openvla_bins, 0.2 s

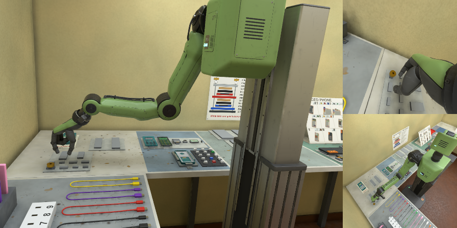R -418 144 998, -10 97 23, -99 -11 6, 18, tips 15 24 124, 15 70 125, 6 43 74, -10 40 66. Base. Camera 478, 7 -97 -23

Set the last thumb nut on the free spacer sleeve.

104 133 123 128 125 127 48 128 128 128 128 128 128 128 128 128 128 128 128 128 128 128
